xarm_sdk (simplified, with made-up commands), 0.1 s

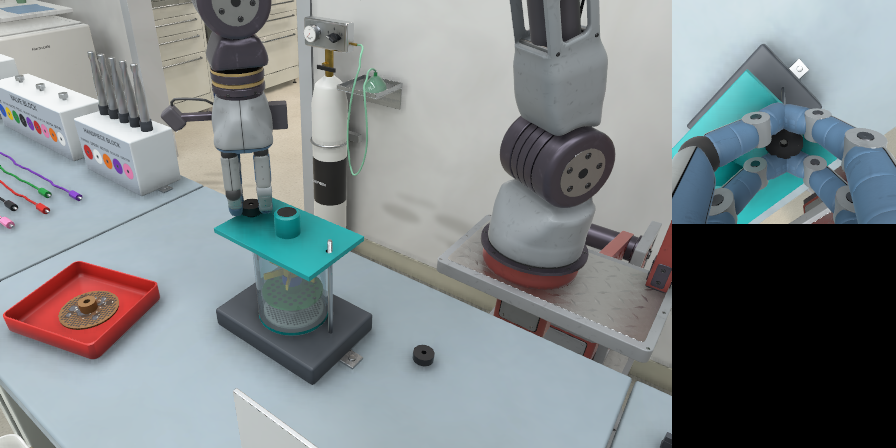R 707 -248 177, -1 0 -100, -66 -75 1, 0, tips 20 -3 144, 18 3 144, -18 4 146, -18 -2 144. Base. Camera 1080 207 511, -65 -54 -53, -64 77 0
arm.set_servo_cartesian([706.6, -248.4, 177.2, 179.5, 0.2, -41.2])
arm.set_gripper_position(0)
arm.move_thumb(19.8, -2.8, 144.1)
arm.move_index(18.4, 3.0, 144.0)
arm.move_middle(-18.4, 3.7, 145.6)
arm.move_ring(-18.4, -1.9, 144.3)
base.move(0.0, 0.0, 0.0)

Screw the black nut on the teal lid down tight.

arm.set_servo_cartesian([707.5, -247.9, 178.1, 179.6, -0.3, -70.2])
arm.move_thumb(18.6, 13.0, 134.7)
arm.move_index(18.4, -22.2, 127.8)
arm.move_middle(-18.4, -25.3, 126.9)
arm.move_ring(-18.4, 23.3, 127.5)
base.move(0.0, 0.1, 0.0)
